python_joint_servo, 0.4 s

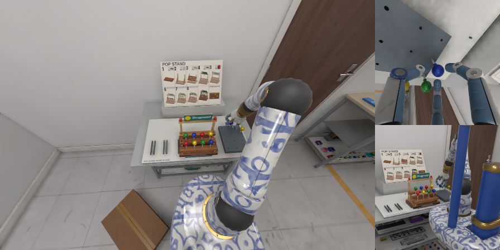R joints 30 30 5 108 17 23 -40, 554 -195 103, 38 -1 -93, 93 0 38, 36, tips 0 -26 146, 23 13 146, -23 13 146. Torso joints 518. Base. Camera 18 145 738, 64 -4 -77, -7 -100 0
arm.servo_j([0.515, 0.522, 0.085, 1.887, 0.292, 0.393, -0.698])
arm.gripper.move(0.036)
arm.move_thumb(0.000, -0.026, 0.146)
arm.move_index(0.023, 0.013, 0.146)
arm.move_middle(-0.023, 0.013, 0.146)
torso.move(0.518)
base.move(0.000, 0.000, 0.000)

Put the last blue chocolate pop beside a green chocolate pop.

arm.servo_j([0.516, 0.537, 0.091, 1.887, 0.294, 0.375, -0.699])
arm.gripper.move(0.037)
